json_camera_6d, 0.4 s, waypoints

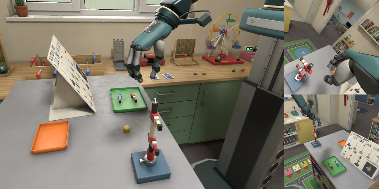R 10 -51 507, -4 88 47, -89 19 -42, 26, tips 15 27 124, 24 68 126, 6 68 125. Base. Camera 1282, 4 -88 -47
{"arm": {"position": [0.010, -0.051, 0.507], "rotation": [0.461, 0.437, -0.773, -0.887, 0.188, -0.422], "gripper": 0.026, "thumb": [0.015, 0.027, 0.124], "index": [0.024, 0.068, 0.126], "middle": [0.006, 0.068, 0.125]}, "base": [0.000, 0.000, 0.000]}

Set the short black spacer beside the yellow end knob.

{"arm": {"position": [0.035, -0.012, 0.467], "rotation": [0.552, 0.413, -0.725, -0.833, 0.233, -0.502], "gripper": 0.026, "thumb": [0.015, 0.026, 0.124], "index": [0.024, 0.067, 0.125], "middle": [0.007, 0.067, 0.125]}, "base": [0.000, 0.000, 0.000]}
